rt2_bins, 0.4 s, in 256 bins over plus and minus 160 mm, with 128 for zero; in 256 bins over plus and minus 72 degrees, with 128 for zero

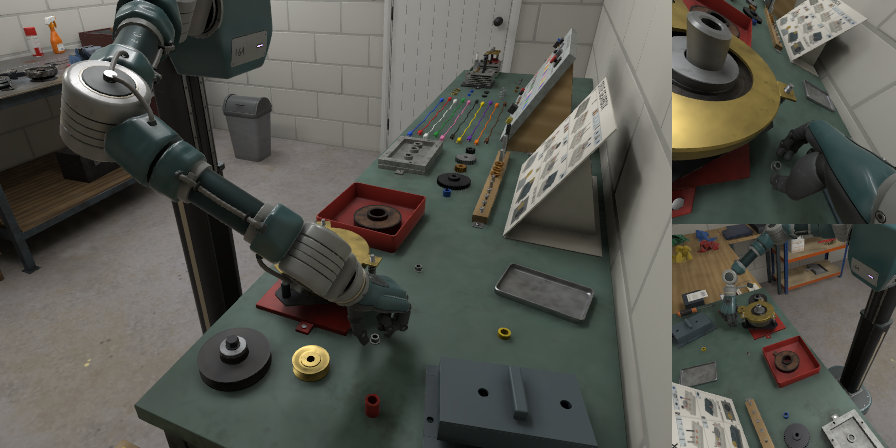R 538 -344 22, 1 2 -100, 55 83 2, 25, tips 15 27 125, 23 66 126, 6 66 125, -10 41 66, -22 39 60. Base. Camera 713 -848 534, -37 78 -51, 91 42 -2

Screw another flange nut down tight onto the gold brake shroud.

0 128 128 123 128 128 128 192 128 129 128 128 128 128 128 128 128 128 128 128 128 128 128 128 128 128
